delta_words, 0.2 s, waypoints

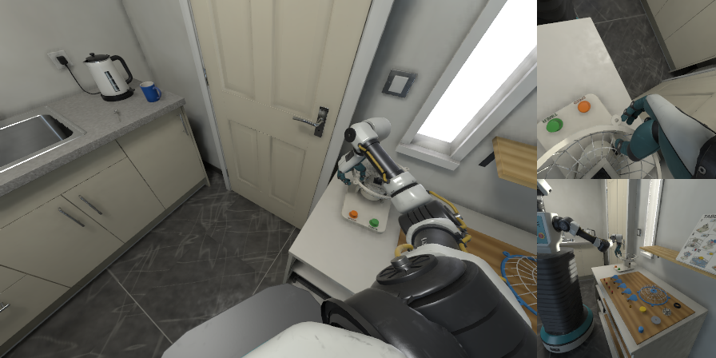R 342 566 507, 51 86 -4, -85 51 12, 33, tips 15 21 124, 24 69 126, 7 70 125, -10 40 64, -21 39 56. Base. Head -26 47. Camera 705, 0 74 67, 100 0 0

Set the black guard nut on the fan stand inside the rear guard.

R left 3 up 4 close 3t500502500i500500500m500500500r500500501l501499502
